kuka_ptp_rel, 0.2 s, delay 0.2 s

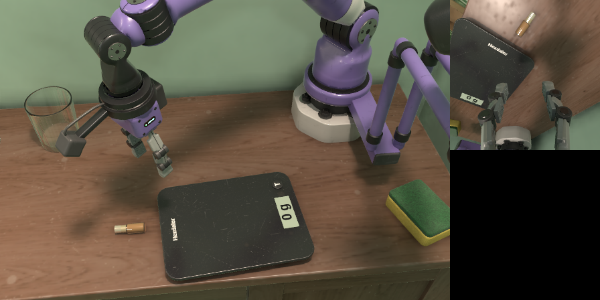R joints -32 39 66 4 83 166, 329 195 125, -11 -8 -99, 66 -75 -1, 45. Camera 267 673 623, -6 -69 -72, -100 10 0

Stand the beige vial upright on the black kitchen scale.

PTP_REL {A1 -0.01, A2 6.22, A3 -7.50, A4 0.29, A5 1.22, A6 8.22}
